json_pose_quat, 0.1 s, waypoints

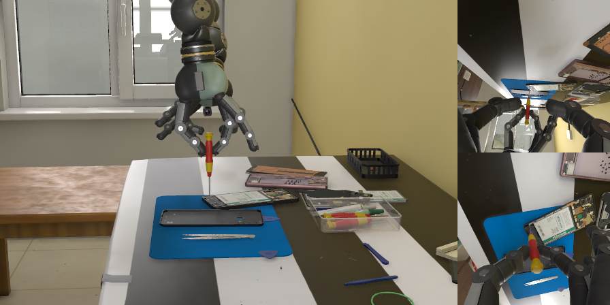R 339 96 799, 11 -11 -99, 99 -4 11, 5, tips 0 -12 144, 23 78 145, 0 11 146, -23 78 145. L 348 270 788, 0 -71 -71, 100 0 0, 29, tips 0 24 129, 23 -102 129, 0 -23 131, -23 -103 129. Base. Camera 321 -1054 1051, 4 97 -22, 100 -4 0
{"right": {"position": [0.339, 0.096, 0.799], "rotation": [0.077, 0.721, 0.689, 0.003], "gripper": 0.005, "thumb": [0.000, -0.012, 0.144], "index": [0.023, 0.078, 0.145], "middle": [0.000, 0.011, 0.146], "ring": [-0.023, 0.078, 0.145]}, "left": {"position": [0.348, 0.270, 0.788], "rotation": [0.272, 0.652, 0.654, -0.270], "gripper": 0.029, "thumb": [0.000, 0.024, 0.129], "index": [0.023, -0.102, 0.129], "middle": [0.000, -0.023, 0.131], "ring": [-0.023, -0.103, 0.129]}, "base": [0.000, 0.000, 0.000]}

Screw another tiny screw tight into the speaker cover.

{"right": {"position": [0.337, 0.097, 0.797], "rotation": [0.077, 0.868, 0.490, -0.013], "gripper": 0.000, "thumb": [0.000, 0.006, 0.135], "middle": [0.000, -0.020, 0.128]}, "left": {"rotation": [0.269, 0.652, 0.655, -0.269], "gripper": 0.030, "index": [0.023, -0.102, 0.130]}}
